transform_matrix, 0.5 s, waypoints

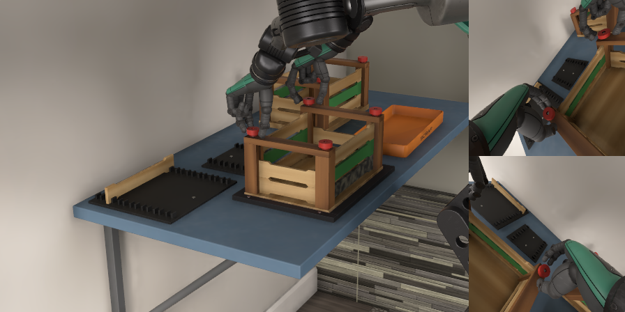R 520 -128 157, -1 1 -100, 99 15 -1, 36, tips 15 21 124, 24 72 125, 6 73 125, -10 41 65, -21 39 60. L 517 122 157, 0 2 -100, -92 40 0, 36, tips 15 -21 124, 24 -72 125, 6 -72 125, -10 -40 66, -21 -39 59. Base. Camera -285 1435 667, 51 -79 -35, -84 -54 -3
right matrix: -0.149 0.989 -0.009 0.520 0.989 0.149 0.006 -0.128 0.008 -0.008 -1.000 0.157; gripper: 0.036; thumb: 0.015 0.021 0.124; index: 0.024 0.072 0.125; middle: 0.006 0.073 0.125; ring: -0.010 0.041 0.065; little: -0.021 0.039 0.060
left matrix: -0.395 -0.919 0.003 0.517 -0.918 0.395 0.016 0.122 -0.016 0.004 -1.000 0.157; gripper: 0.036; thumb: 0.015 -0.021 0.124; index: 0.024 -0.072 0.125; middle: 0.006 -0.072 0.125; ring: -0.010 -0.040 0.066; little: -0.021 -0.039 0.059
base: 0.000 0.000 0.000

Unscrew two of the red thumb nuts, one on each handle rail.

right matrix: 0.470 0.882 -0.011 0.521 0.883 -0.470 -0.001 -0.128 -0.006 -0.009 -1.000 0.156; gripper: 0.037; thumb: 0.015 0.022 0.124; middle: 0.006 0.072 0.125; ring: -0.010 0.040 0.066; little: -0.021 0.039 0.059
left matrix: -0.866 -0.499 0.001 0.519 -0.499 0.866 0.005 0.123 -0.003 0.004 -1.000 0.157; thumb: 0.015 -0.021 0.125
